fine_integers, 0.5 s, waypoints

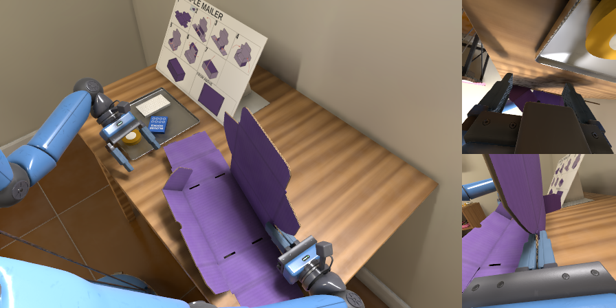R 513 -169 64, 11 99 -6, 99 -11 0, 6. L 396 232 43, 15 -74 -66, 98 20 0, 90. Base. Camera 203 -388 774, 41 49 -77, 76 -64 0
51256,-16863,6446,-13381,-11958,-12555,616,39649,23187,4271,15111,18560,-6826,9040,0,0,0

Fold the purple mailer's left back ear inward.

51313,-16965,6625,-13210,-11801,-12658,0,39413,22557,2581,15168,18633,-6747,9040,7,11,5
